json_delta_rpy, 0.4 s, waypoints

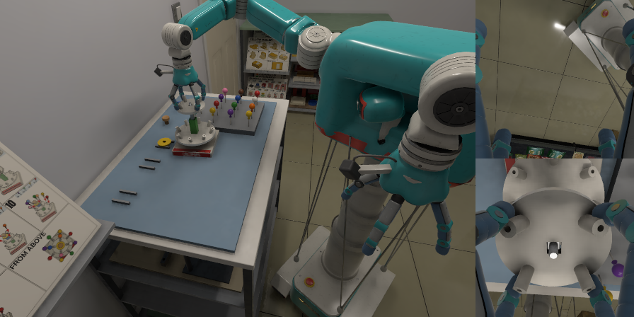R 329 -559 1044, -1 1 -100, -99 12 1, 84, tips 0 -50 123, 47 0 123, 0 48 123, -48 0 123. L 429 129 1125, 0 0 -100, 0 -100 0, 126, tips 0 73 123, 73 0 123, 0 -73 123, -73 0 123. Base. Camera 771 155 1473, -52 -57 -64, -72 70 -4

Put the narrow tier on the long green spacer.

{"right": {"position": {"x": 0.0, "y": -0.6, "z": -5.9}, "grip": 0.55, "thumb": {"thumb_x": 0.0, "thumb_y": 20.6, "thumb_z": -2.1}, "index": {"index_x": -37.0, "index_y": -3.0, "index_z": -10.0}, "middle": {"middle_x": 0.0, "middle_y": -36.4, "middle_z": -9.6}, "ring": {"ring_x": 38.0, "ring_y": -3.0, "ring_z": -10.0}}, "left": {"position": {"x": 0.0, "y": -0.1, "z": 0.0}, "thumb": {"thumb_x": 0.0, "thumb_y": 0.1, "thumb_z": 0.0}}, "base": {"forward": 0.1, "left": 0.0, "turn_left": 0.0}}
